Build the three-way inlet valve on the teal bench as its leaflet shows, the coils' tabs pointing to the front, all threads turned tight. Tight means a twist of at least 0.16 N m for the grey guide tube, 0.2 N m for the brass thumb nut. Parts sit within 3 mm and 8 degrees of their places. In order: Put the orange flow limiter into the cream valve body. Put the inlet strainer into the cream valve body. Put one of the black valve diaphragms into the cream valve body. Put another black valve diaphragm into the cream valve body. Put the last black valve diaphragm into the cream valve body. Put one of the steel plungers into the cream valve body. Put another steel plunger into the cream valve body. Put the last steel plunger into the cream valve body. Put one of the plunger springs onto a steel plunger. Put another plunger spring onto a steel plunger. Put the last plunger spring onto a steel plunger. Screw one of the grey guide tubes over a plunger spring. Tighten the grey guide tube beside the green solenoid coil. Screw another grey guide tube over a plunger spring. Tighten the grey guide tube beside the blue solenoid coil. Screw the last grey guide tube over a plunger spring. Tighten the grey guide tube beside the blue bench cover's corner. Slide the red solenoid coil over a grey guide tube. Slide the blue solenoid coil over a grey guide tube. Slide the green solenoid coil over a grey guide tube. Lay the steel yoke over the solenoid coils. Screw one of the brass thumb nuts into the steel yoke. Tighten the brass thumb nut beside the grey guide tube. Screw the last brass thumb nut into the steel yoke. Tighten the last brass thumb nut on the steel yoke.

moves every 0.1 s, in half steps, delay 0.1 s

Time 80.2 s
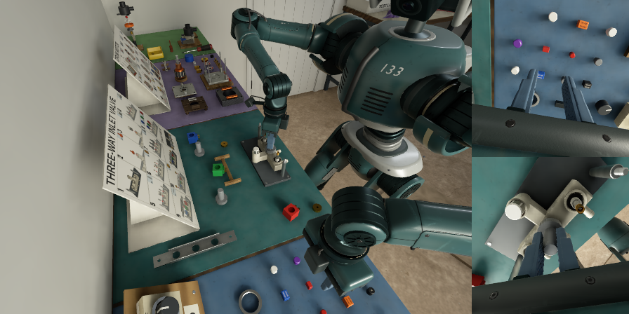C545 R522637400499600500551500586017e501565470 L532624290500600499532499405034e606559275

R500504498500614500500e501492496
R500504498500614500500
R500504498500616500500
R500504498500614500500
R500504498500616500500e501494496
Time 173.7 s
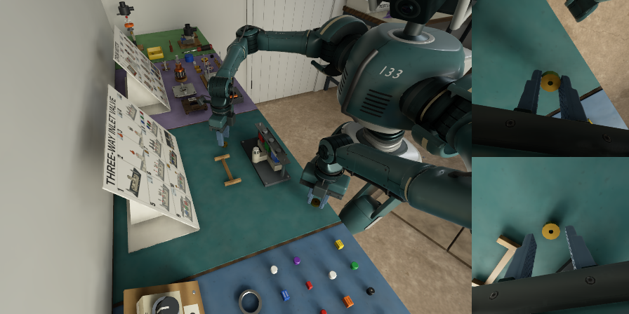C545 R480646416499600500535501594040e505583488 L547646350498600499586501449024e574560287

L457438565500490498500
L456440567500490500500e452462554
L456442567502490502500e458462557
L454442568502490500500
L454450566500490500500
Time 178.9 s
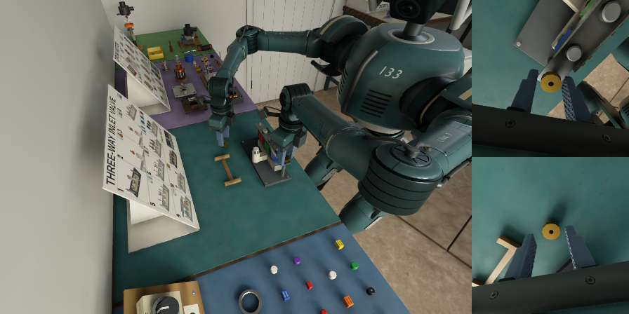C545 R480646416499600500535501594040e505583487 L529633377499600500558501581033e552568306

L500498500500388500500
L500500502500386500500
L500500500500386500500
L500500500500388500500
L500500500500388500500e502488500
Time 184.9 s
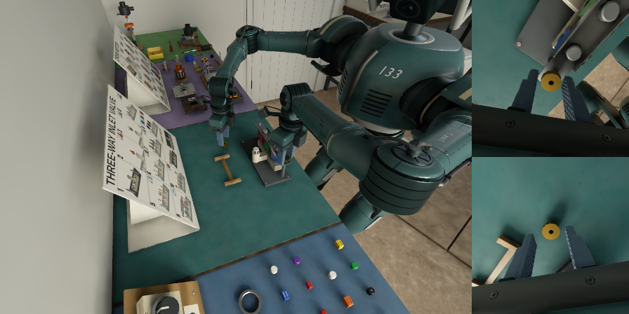C545 R480646416499600500535501594040e505583487 L529633377499600500559501581033e552568306

L500500500500386500500
L500500500500388500500
L500500500500388500500e499488504
L500500500500386500500
L500500502500386500500
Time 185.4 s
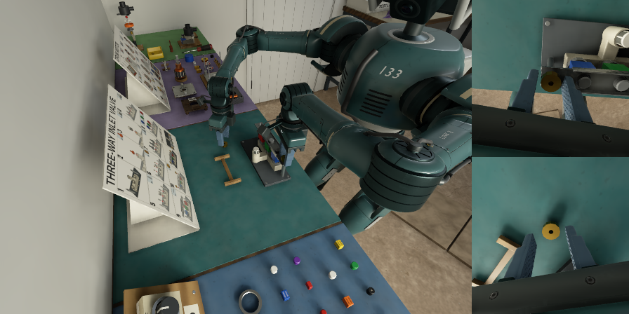C545 R480646416499600500535501594040e505583487 L529633377499600499462500593033e552566306

L500500500500386500500
L500500500502386500500e504488499
L500500500502386500500
L500500500500388500500
L500498500500388500500
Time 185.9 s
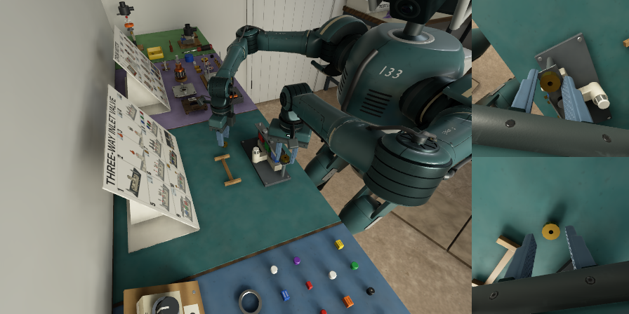C545 R480646416499600500535501594040e505583487 L529633377499600500401499517033e553563307

L500500500500386500500
L500500500500386500500e502484502
L500500500500386500500
L500500500500388500500
L502500500500388498500
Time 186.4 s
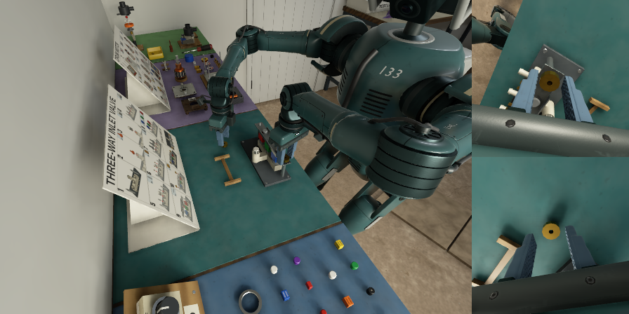C545 R480646416499600500535501594040e505583487 L529633377499600500434499425033e553560308

L500500500500386500500
L500500500500386500500e501482506
L500500500500386500500
L500500500500388500500
L500500500500386500500
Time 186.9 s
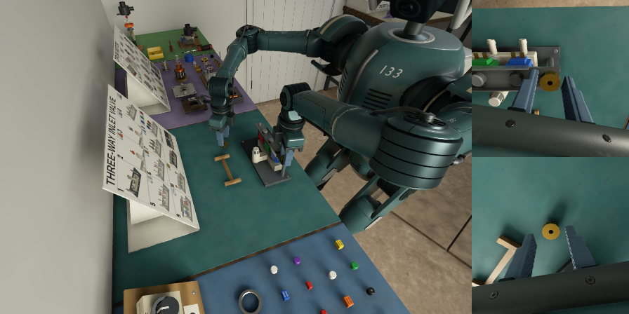C545 R480646416499600500535501594040e505583487 L529633377499600500538500407033e553557309

L500500502500386500500
L500500502500388500500
L500500500500386500500e505476507
L500500500500394500500
L502500500500432498500
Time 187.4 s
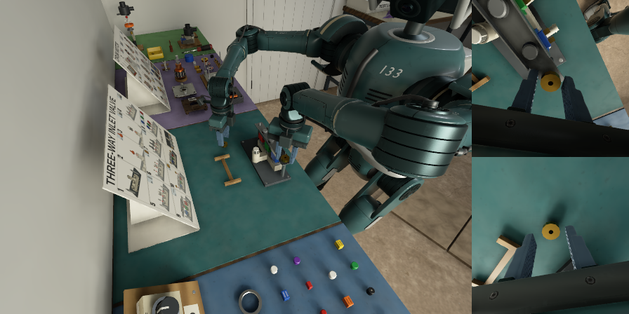C545 R480646416499600500535501594040e505583487 L529633377499600500596501474033e554552311

L500500500
L500500498500496500500
hold
hold
L500500500500544500484
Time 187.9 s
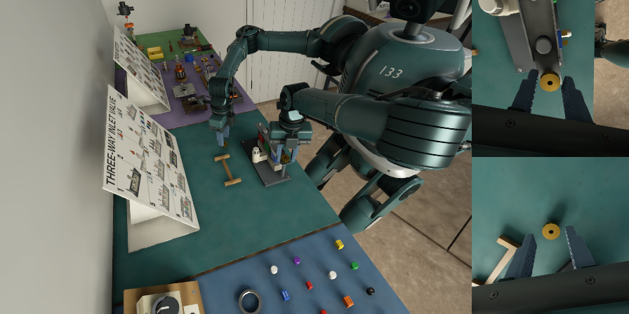C545 R480646416499600500535501594040e505583487 L529633377499600500600501494033e554551311

L500500500500590500500
L500500500500612500500
L500500500500614500500
L500500500500614500500e499514494
L500500500500614500500
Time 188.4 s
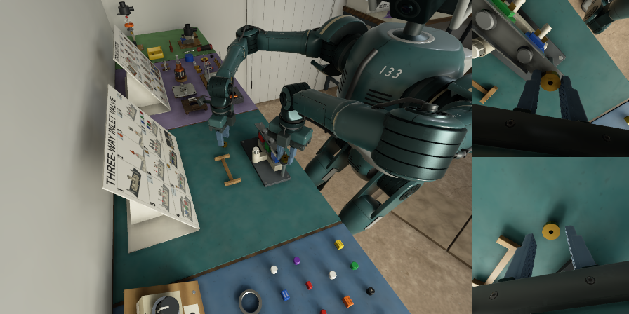C545 R480646416499600500535501594040e505583487 L529633377499600500564500423025e554556309

L500500500500614500500
L500500500500614500500
L500500500500612500500e499510496
L500500500500614500500
L500500500500614500500
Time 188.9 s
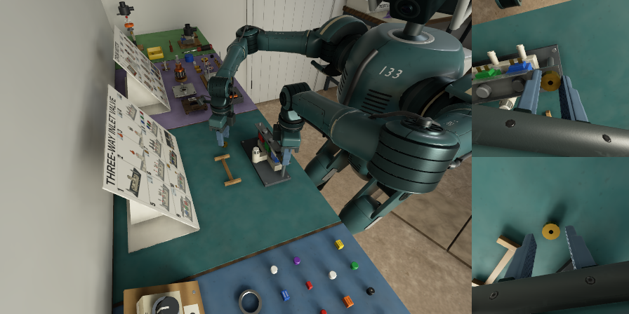C545 R480646416499600499535501594040e505583487 L529633377499600500469499405025e553560308

L500500500500614500500
L500500498500614500500
L500500498500614500500e501506496
L500500498500614500500
L500500498500612500500
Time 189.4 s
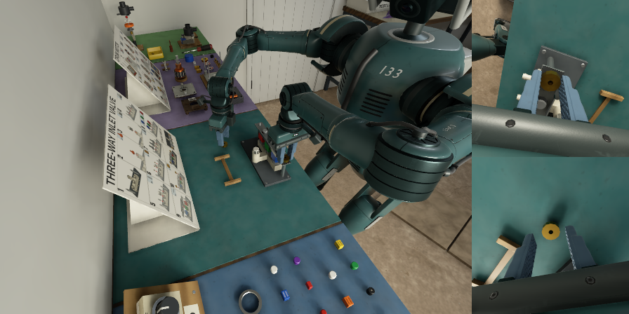C545 R480646417499600499535501594040e505583488 L529633378499600500403499477025e553563307

L500500498500612500500
L500500498500614500500
L500500498500614500500e500504498
L500500500500614502500
L500500500500614502500
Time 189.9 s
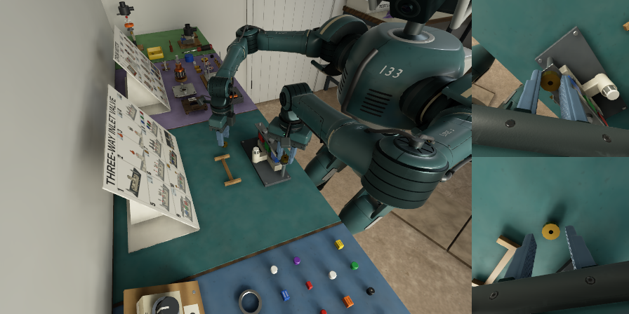C545 R480646416499600500535501594040e505583487 L529633377499600500436499577025e553565306

L500500500500612500500
L500500500500614500490
L500500498500614500500e500504500
L500500498500612500500
L500500498500612500500
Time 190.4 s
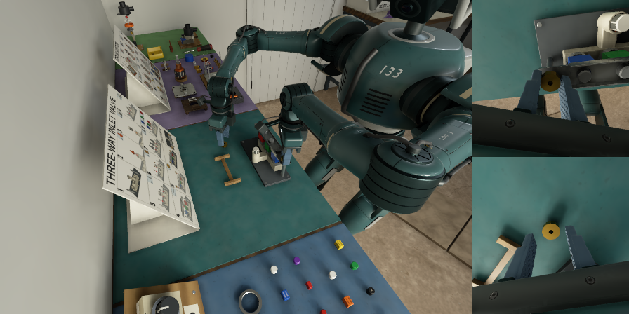C545 R480646417499600500535501594040e505583487 L529633378499600500522500598025e553568306

L500500498500614500500
L500500498500600500510
L500500498498524500508e500496500
L500500500500440500500
L500500502500396500500
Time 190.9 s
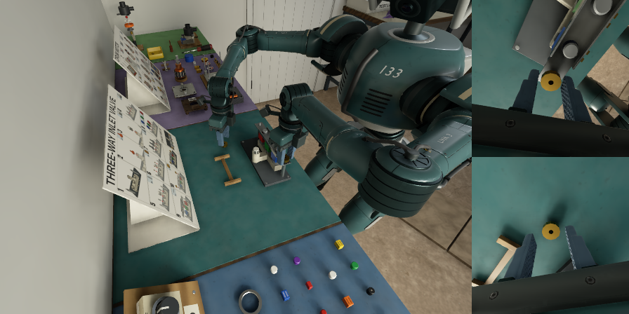C545 R480646416499600500535501594040e505583487 L529633377499600500573501569033e552569306

L500500500500388500500
L500500500500388500500
L500500500500386500500e502486500
L500500500500386500500
L500500502500386500500
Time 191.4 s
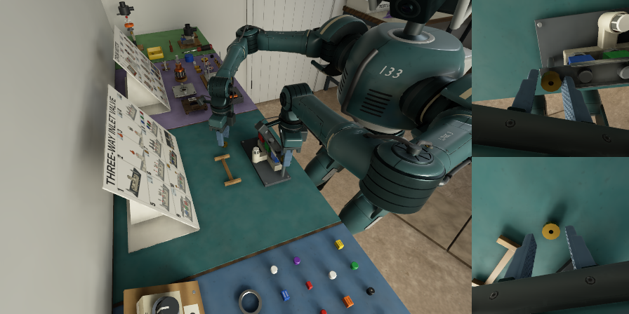C545 R480646416499600500535501594040e505583487 L529633377499600500481500598033e553566306

L500500500500386500500
L500500500500386500500
L500500500500386500500
L500500500500386500500e502484500
L500500500502388500500
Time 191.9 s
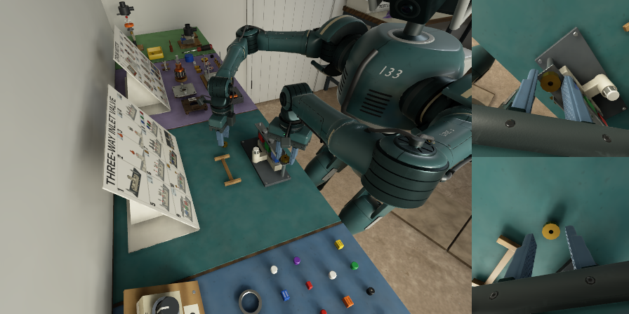C545 R480646416499600500535501594040e505583487 L529633377499600499407499536033e553564307

L502500500500388500500
L502500500500388500500
L500500502500386500500
L500500500500386500500
L500500500500386500500e501484504
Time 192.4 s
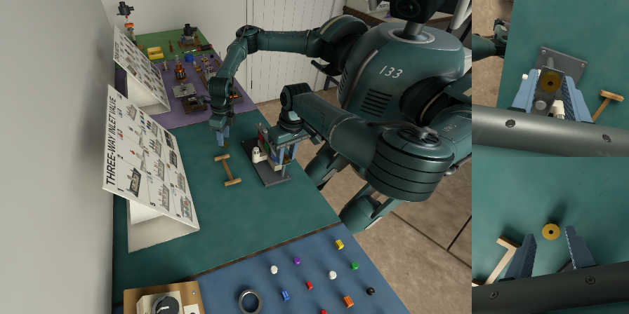C545 R480646416499600500535501594040e505583487 L529633378499600500420499440033e553562307

L500500500500388500500
L500500500500386500500
L500500500500386500500
L500500500500386500500
L500500500500388500500e503478506
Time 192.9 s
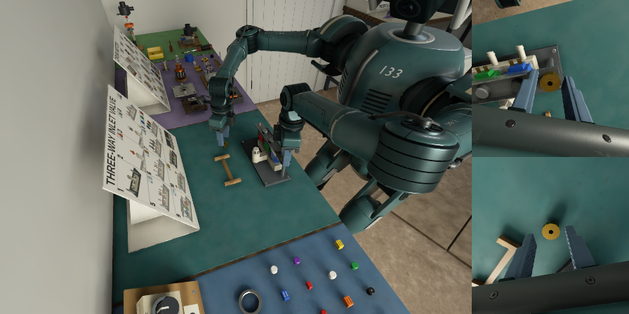C545 R480646416499600500535501594040e505583487 L529633377499600500509500400033e553558308

L500500500500386500500
L500498500500386500500
L500500500500386500500
L500500500500388500500
L500500502500394500500
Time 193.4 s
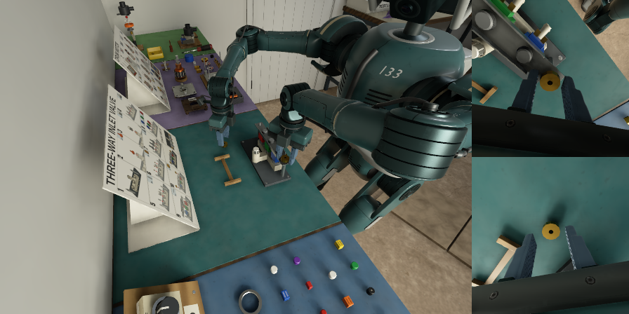C545 R480646416499600500535501594040e505583487 L529633377499600499589501455033e554554310

L500500500500432500500
L500500500500474500500
hold
hold
L500500500500544500484
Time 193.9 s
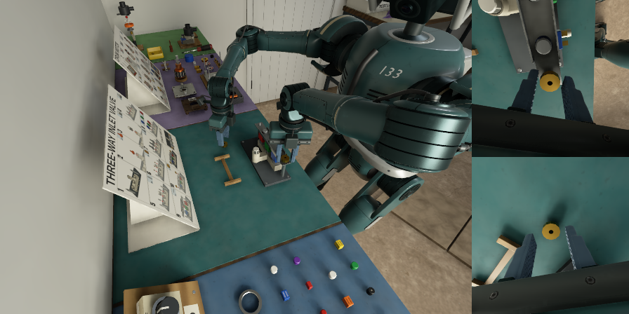C545 R480646416499600500535501594040e505583487 L529633377499600499600501494033e554552311

L500500500500590500500
L500500500500612500500
L500500500500614500500e499514494
L500500500500612500500
L500500500500614500492
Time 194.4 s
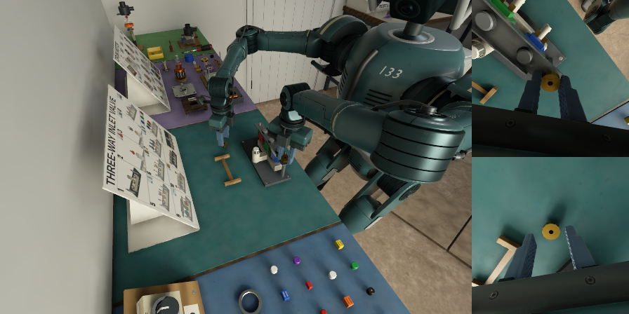C545 R480646416499600500535501594040e505583487 L529633377499600500564500423023e553556309

L500500500500614500500
L500500500500614500500e499510496
L500500500500614500500
L500500500500614500500
L500500500500612500500
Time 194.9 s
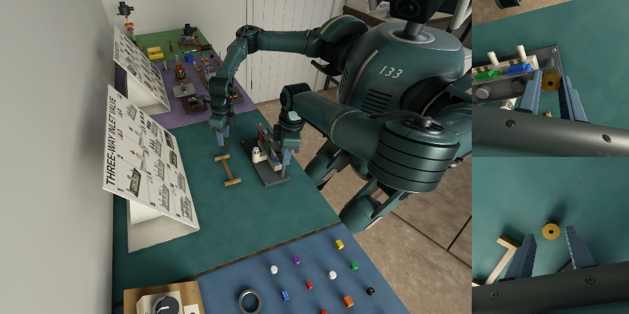C545 R480646416499600500535501594040e505583488 L529633377499600500469499405023e553560308

L500500500500614500500
L500500500500614500500e501506496
L500500500500614500500
L500500500500612500500
L500500500500614500500
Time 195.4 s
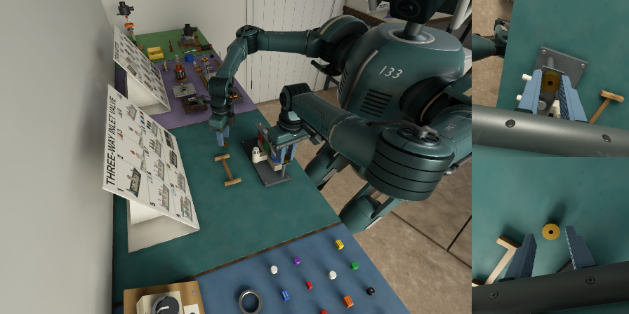C545 R480646416499600500535501594040e505583487 L529633377499600500403499476023e553563307

L500500500500614500500
L500500500500612500500e501504496
L500500500500612500500
L500500500500614500500
L500500500500614500500
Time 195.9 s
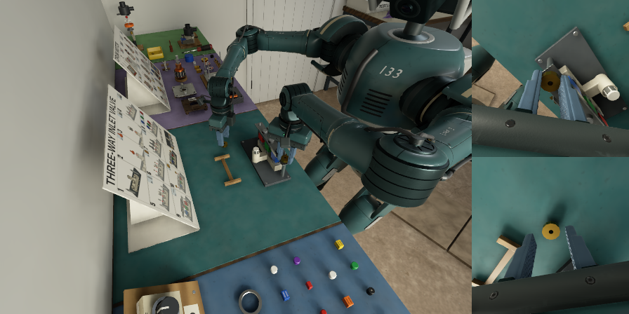C545 R480646416499600499535501594040e505583487 L529633377499600500428500570023e552566307

L500500500500614500500e501506496
L500500500500614500500
L500500500500614500500
L500500500500612500500
L500500498500614500500e500504500
